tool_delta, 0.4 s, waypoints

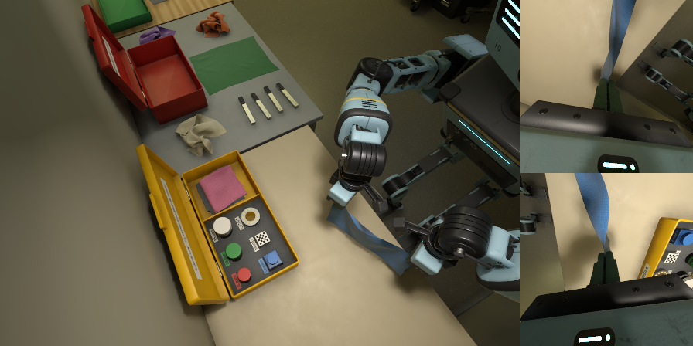R 184 702 292, -4 100 -5, -69 -7 -72, 2. L 340 701 146, 0 100 0, 67 0 75, 2. Base. Camera 1651, -4 87 49, 100 5 0

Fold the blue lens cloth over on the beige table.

R506518501489501471498 L499535499499501471498 B500500500
